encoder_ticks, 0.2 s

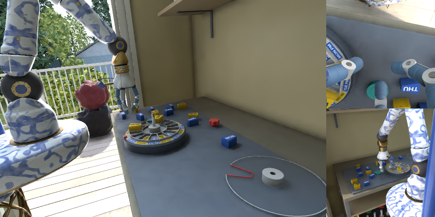R joints 7 10 -2 130 -1 40 -59, 387 -60 101, 0 -2 -100, 63 77 -2, 38, tips 0 -36 147, 22 13 146, -17 10 147. Torso joints 489. Base. Camera 44 -768 318, 57 77 -29, 78 -62 -10
2133,2162,2024,3523,2032,2506,1375,38,0,-36,147,22,13,146,-17,10,147,489,0,0,2048

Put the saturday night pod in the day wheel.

2068,2198,2074,3507,2028,2484,1411,38,0,-36,147,23,13,146,-17,10,146,489,0,0,2048
